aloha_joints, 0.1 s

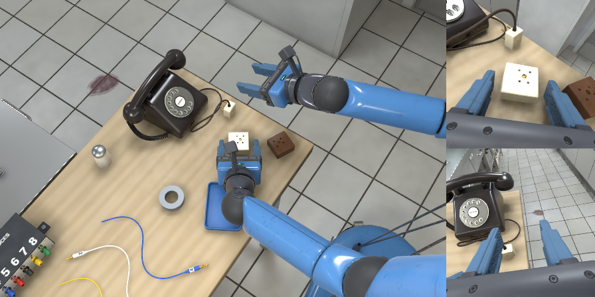R joints -12 -7 97 -33 -32 -143, 580 -180 122, 88 -12 -46, -13 -99 0, 54. L joints -14 11 60 67 -45 92, 546 -51 24, 39 -77 -50, -89 -46 1, 72. Torso joints 845. Camera 302 429 1104, 23 -38 -90, -89 -46 -3
[-0.244, 0.184, 1.039, 1.171, -0.787, 1.597, 0.77, -0.201, -0.125, 1.688, -0.572, -0.563, -2.490, 0.57, 0.845]

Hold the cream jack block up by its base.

[-0.251, 0.202, 0.999, 1.190, -0.772, 1.572, 0.77, -0.201, -0.126, 1.688, -0.572, -0.563, -2.490, 0.57, 0.845]
